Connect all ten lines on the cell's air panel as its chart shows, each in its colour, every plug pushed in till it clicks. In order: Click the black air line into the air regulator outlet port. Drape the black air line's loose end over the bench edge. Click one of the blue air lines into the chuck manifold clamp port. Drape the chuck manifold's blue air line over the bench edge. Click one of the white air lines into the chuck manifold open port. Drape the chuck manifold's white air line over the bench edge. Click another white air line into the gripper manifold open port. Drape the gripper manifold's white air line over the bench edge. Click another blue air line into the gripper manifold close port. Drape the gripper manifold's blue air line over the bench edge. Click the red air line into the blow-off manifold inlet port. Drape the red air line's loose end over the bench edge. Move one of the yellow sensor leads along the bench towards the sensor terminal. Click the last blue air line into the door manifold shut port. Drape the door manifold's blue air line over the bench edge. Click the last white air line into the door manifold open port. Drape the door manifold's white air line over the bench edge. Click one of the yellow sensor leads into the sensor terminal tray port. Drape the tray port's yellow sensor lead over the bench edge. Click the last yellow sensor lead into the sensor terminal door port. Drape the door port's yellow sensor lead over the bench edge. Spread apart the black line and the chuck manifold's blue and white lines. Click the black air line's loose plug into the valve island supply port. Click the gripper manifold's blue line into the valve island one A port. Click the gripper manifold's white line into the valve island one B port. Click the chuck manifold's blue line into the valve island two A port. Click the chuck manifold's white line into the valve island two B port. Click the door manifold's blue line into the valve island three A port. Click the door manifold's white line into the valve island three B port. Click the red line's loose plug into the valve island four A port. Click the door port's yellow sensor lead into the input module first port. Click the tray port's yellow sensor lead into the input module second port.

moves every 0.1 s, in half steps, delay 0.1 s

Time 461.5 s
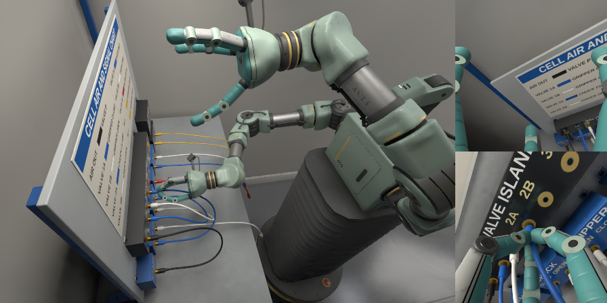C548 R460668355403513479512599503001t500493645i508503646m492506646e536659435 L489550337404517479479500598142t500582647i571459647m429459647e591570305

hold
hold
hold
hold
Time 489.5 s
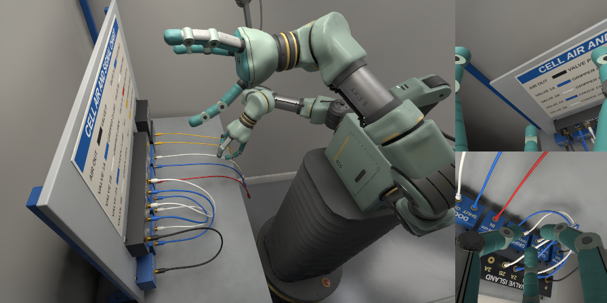C548 R512668400455586475534490406026t500479646i518511647m481511647e545651476 L488550337404517479479500598142t500582647i571459647m429459647e591570305

R544552546475526473500
R548568550475528473500
R552576554475530475500
R554584554475530475500e583564574
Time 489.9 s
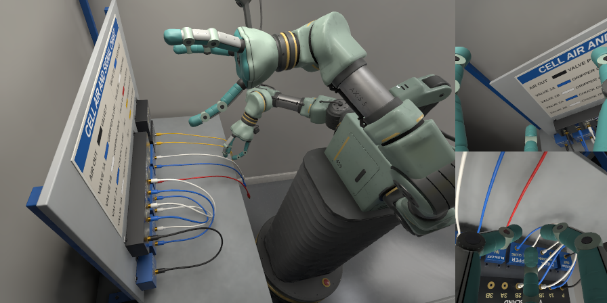C548 R520679409465588468515472405026t500479646i518511647m481511647e555659488 L488550338404517479479500598142t500582647i571459647m429459647e591570305

R554586554475530475500e593560574
R554588554475530475500e601552572
R554588556477530475500
R554588556477530475500
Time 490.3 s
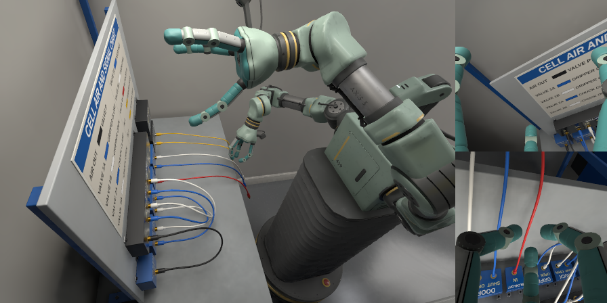C548 R529695418472587461492457410026t500479646i518511647m481511647e573667502 L488550338404517479479500598142t500582647i571459647m429459647e591570305

R552588556477530475500
R552588554475532475500
R552588550475530477500
R546588542475528479500
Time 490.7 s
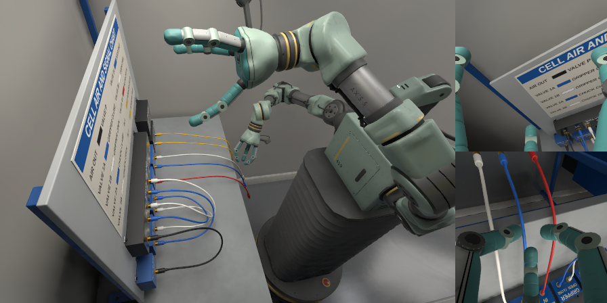C548 R538710428476585453469447421026t500479646i518511647m482511647e592665513 L488550338404517479479500598142t500582647i571459647m429459647e591570305

R539588532477526481500e563486527
R527586515477522483500e546516510
R520584501477520485500
R512574491478516489500
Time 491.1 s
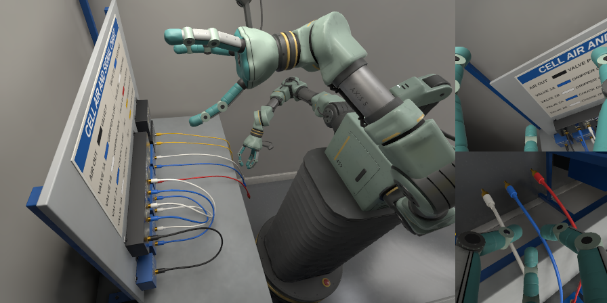C548 R543726431478580444453441434026t500479646i518511647m482511647e601665517 L488550337404517479479500598142t500582647i571459647m429459647e591570305

R509562488482512491500
R507544488488508495500
R504530492492506496500
R504516494
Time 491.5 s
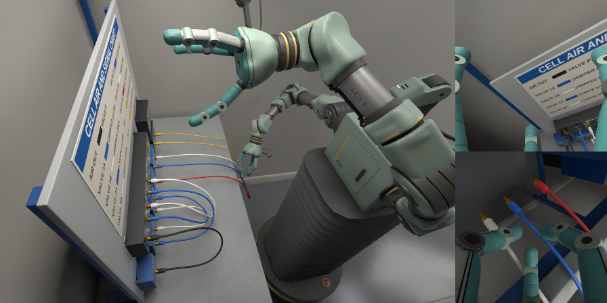C548 R544735430478576438447438443026t500479646i518511647m482511647e604672515 L488550338404517479479500598142t500582647i571459647m429459647e591570305

hold
hold
hold
hold
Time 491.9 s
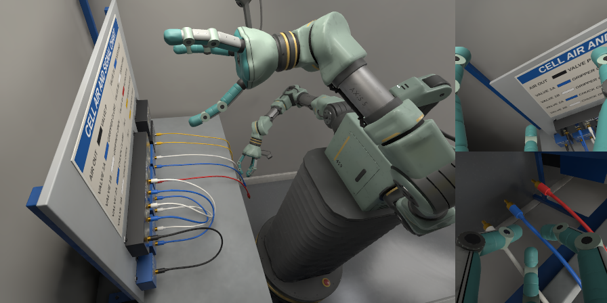C548 R544736429478575438446438444026t500479646i518511647m482511647e605673515 L488550337404517479479500598142t500582647i571459647m429459647e591570305

hold
R502502496
R500508494
R499522488498500500500
